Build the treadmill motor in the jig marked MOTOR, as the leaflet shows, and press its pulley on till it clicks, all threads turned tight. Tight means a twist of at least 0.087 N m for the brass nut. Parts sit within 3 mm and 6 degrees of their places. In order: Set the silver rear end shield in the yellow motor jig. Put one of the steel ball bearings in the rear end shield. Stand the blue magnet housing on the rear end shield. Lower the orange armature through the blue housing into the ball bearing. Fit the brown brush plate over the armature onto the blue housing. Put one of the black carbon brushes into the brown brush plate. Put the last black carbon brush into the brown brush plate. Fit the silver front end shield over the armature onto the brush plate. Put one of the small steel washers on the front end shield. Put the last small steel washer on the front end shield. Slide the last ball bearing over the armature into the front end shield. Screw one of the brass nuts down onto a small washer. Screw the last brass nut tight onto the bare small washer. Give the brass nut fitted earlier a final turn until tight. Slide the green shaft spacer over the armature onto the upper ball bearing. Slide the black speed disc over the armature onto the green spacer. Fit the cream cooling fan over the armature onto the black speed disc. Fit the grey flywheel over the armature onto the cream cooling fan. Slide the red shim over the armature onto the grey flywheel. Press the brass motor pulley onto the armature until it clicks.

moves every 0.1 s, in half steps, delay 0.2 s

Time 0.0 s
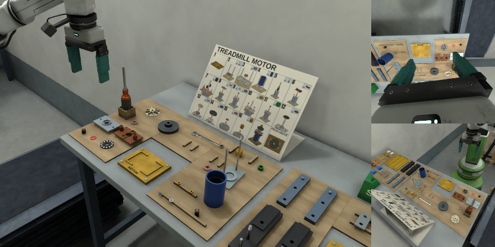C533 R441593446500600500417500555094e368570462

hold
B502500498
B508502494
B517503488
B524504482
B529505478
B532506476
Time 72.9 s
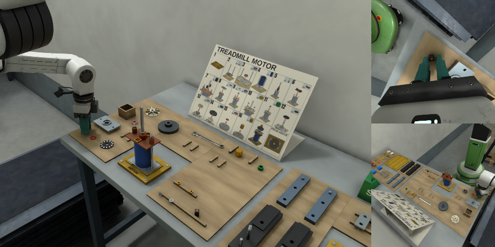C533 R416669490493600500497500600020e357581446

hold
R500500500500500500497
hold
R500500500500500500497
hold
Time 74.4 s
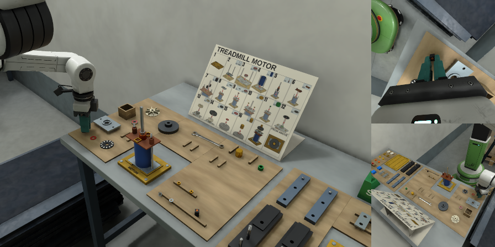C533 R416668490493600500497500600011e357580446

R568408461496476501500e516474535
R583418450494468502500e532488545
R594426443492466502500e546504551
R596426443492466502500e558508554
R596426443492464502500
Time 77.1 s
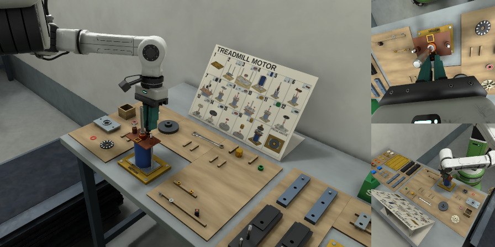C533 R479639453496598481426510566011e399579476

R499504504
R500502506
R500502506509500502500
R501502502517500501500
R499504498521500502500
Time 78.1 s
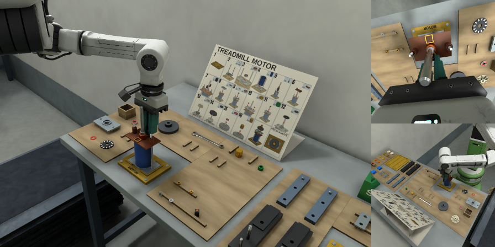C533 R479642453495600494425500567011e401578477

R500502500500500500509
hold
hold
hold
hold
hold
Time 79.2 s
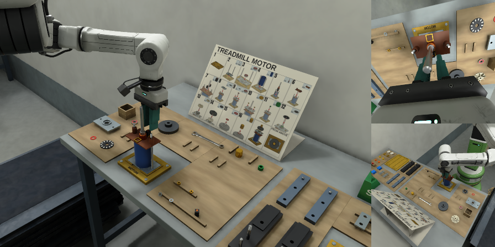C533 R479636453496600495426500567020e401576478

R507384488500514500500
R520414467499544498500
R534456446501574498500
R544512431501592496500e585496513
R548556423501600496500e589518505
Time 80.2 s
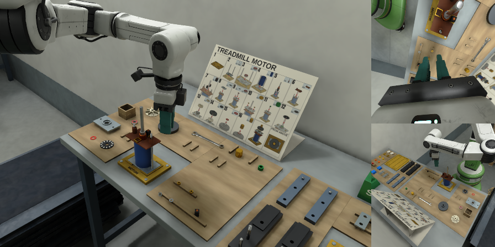C533 R494627429498600500530501596020e431566484

R548584421504604501500
R548584423505602503500e617514453
R546584424505600503500e615512443
R542576431504592501500
R537564441502580501500
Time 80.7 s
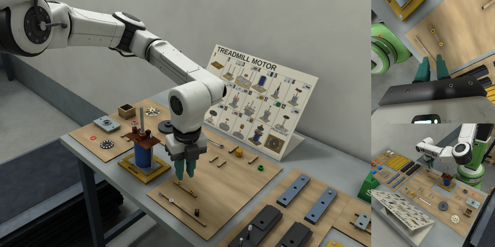C533 R507649408499600505595499532020e461572475

R527546457502560499500
R516530470502540499500
R508514485500520500500
hold
hold
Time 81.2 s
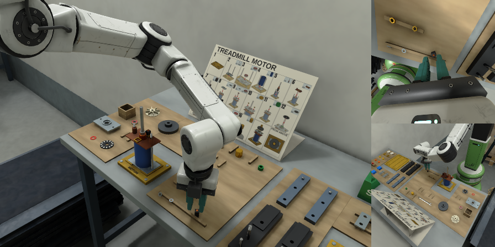C533 R514662397502600507597500477020e479575462

hold
hold
R500504500500488500500
R502510499500476500500
R502518499500470500500
R502520499500472500500
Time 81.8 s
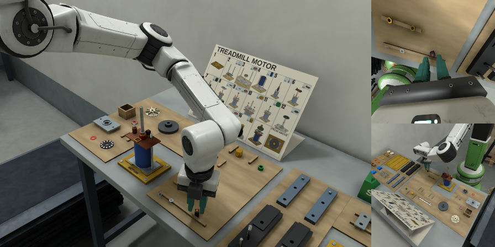C533 R514663396501600507597500477020e480576462

R500520500500482500500
R501516502
R500510500
hold
hold
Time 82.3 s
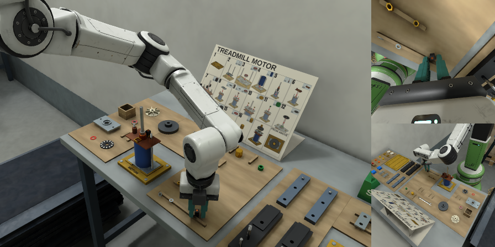C533 R515668396500600507600500496020e478581460

R500498500502500499497
hold
R500500500500500500500
hold
R498500501500500500497
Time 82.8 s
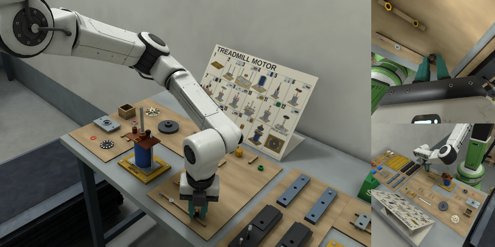C533 R515669396500600508600500496020e478581460

hold
R500498500500500500497
hold
R500500500500500500497
hold
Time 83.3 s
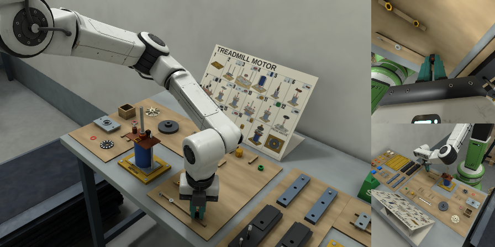C533 R515669396500600507600500496012e478582460

hold
hold
Re494508500
Re477532499
Re462550497
Re456558492
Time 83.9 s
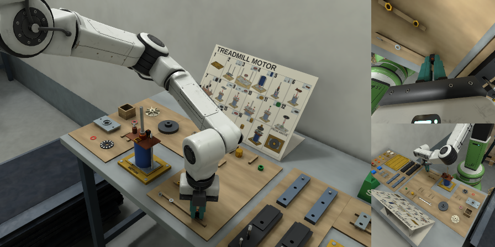C533 R515669396500600507600500496011e477582460

Re457558488
Re458558483
R499498498e459554481
R500482500e476530488
R500458500
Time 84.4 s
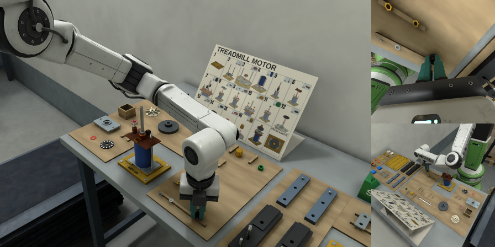C533 R515669396500600507600500496011e467596458

R492430509502502499500
R479408521502508501500
R460404541502518501500
R440414559505526503500
R429420571507530504500
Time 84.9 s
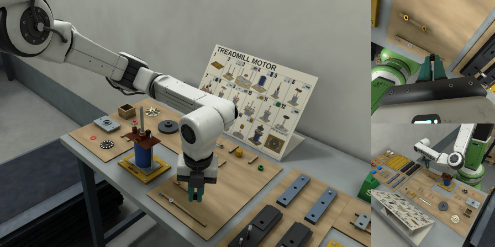C533 R512652399500600508600500492011e464596460

R426424574507532504500
R424426574506532505500
R424426574506532505500
R426424574507532504500
R426424574507532504500
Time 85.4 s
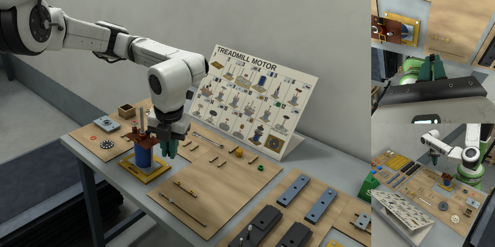C533 R493632418501599513594503465011e449579477

R426426574507532504500
R428428573506530505500e369424514
R438456564505528503500e370454497
R448496551505522503500e388488487
R469540530503514503500e431512487
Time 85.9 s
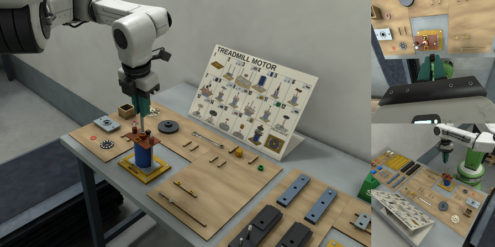C533 R474613437503598518580509440011e419556486

R489572512e472532490
R499588502
R500588500
R502574499
R500556500
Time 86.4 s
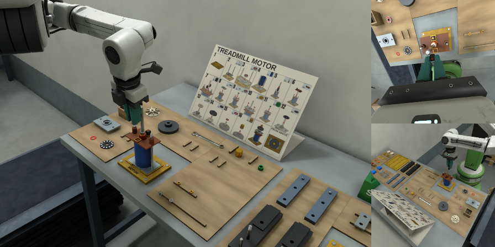C533 R469628443504598520574511434011e403560483

R500532500
hold
hold
hold
hold
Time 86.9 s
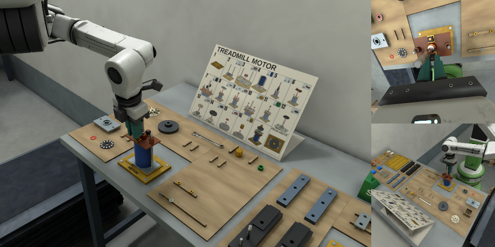C533 R469638443504598520574511434011e402567481

R500508500
R501514502
R501514502
R500508500
R499504496
R500502492499500498500
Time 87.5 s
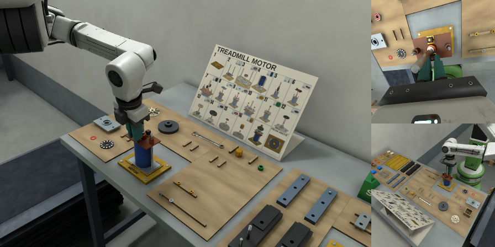C533 R469640443504598520574511434011e402568481

R500500494491500498500
R500500500483502499500
R499504504481502499500
R499506502483500499500
R498504501487500500500
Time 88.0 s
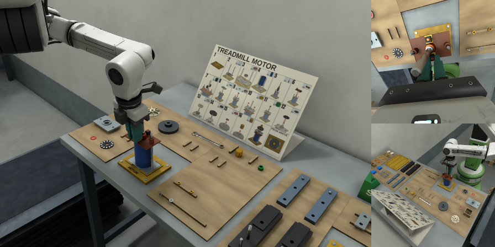C533 R469641442505599512574505433011e399568480

R500502500
hold
hold
R500500500
R500500500500500500509
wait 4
